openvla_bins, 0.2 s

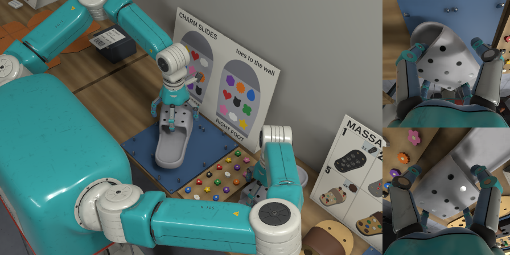R 202 177 1230, 1 69 72, 66 54 -52, 112, tips 0 -63 123, 63 0 123, 0 63 123, -63 0 123. L -48 -34 1353, 0 69 73, 99 10 -10, 112, tips 0 63 123, 48 0 125, 0 -62 123, -49 0 125. Base. Camera 1075, -1 -69 -73

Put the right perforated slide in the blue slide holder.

128 128 128 128 128 128 228 128 128 128 128 128 128 128 128 128 128 128 128 141 133 123 128 148 148 227 128 128 128 128 128 128 128 128 128 128 128 128 128 128 128
